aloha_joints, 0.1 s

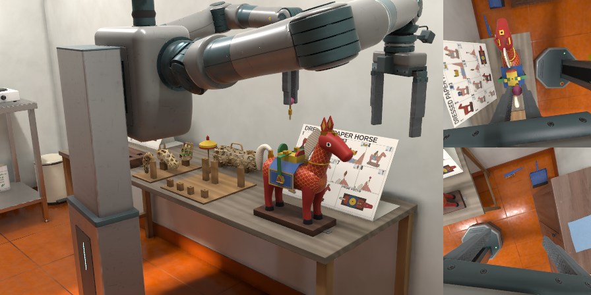R joints 34 101 -23 115 -77 96 -142, 383 -577 1173, 0 0 -100, -29 -96 0, 128. L joints 105 8 -93 98 -75 87 7, 524 -76 1153, 0 0 -100, -99 -13 0, 23. Torso joints 798. Base. Camera -555 -1248 1427, 54 80 -26, 82 -57 -4
[1.836, 0.132, -1.630, 1.704, -1.312, 1.511, 0.116, 0.18, 0.592, 1.770, -0.401, 2.014, -1.338, 1.675, -2.484, 1.00, 0.798, 0.000, 0.000, 0.000]

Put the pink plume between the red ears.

[1.865, -0.005, -1.597, 1.498, -1.279, 1.558, 0.058, 0.16, 0.593, 1.771, -0.402, 2.013, -1.337, 1.674, -2.485, 1.00, 0.798, 0.000, 0.000, 0.000]
